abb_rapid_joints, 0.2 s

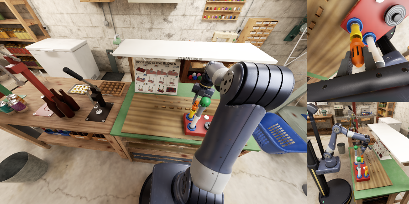R joints 11 32 75 5 87 19, 484 -59 217, -22 13 -97, -50 -86 0, 25. Torso joints 518. Base. Camera 20 162 703, 68 8 -73, 11 -99 0
MoveAbsJ [10.6,31.9,74.6,5.0,87.4,18.8], vmax, fine, tool0;
g_MoveTo 24.8;
Set_torso [517.8];
Set_base [0.0,0.0,0.0];

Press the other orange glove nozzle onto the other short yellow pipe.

MoveAbsJ [10.6,32.4,75.6,5.1,86.0,18.6], vmax, fine, tool0;
g_MoveTo 0.5;
Set_base [0.1,0.0,0.0];
